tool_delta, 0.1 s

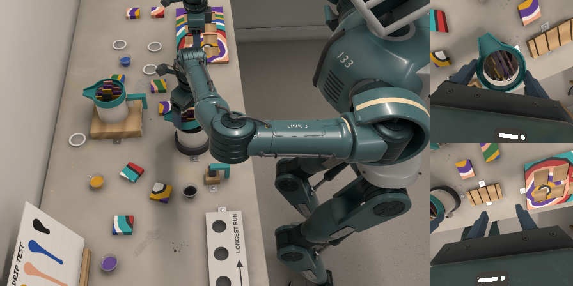R -56 901 1083, 0 100 -1, -5 1 100, 60. L -73 959 848, -7 99 7, 60 -1 80, 97. Base. Camera 1887, 0 79 61, 100 0 0

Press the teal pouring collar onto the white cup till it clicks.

R500500500 L498501510500500500491 B500500500
